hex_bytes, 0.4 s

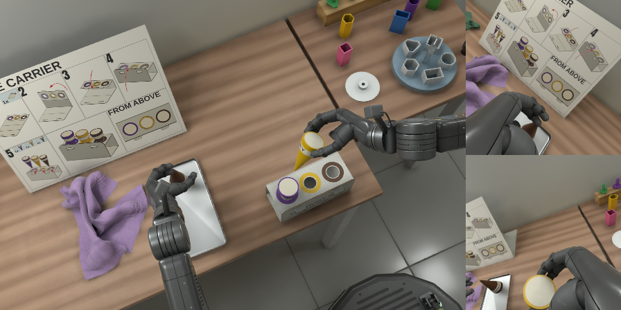R 105 984 410, -79 57 -25, -7 31 95, 43, tips 15 17 124, 24 76 125, 6 74 125, -10 43 56, -22 42 51. L -199 1082 381, 44 56 70, 90 -29 -34, 51, tips 15 -14 124, 24 -79 125, 6 -80 125, -10 -40 66, -22 -39 60. Base. Camera 2067, -6 93 36, 100 7 0

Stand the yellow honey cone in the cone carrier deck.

6E873A8896E75325F6B4D8008008008008008008008008008008008008008008006806307BB9ED5BD9D979C800800800800800800800800800800800800800800800800800800
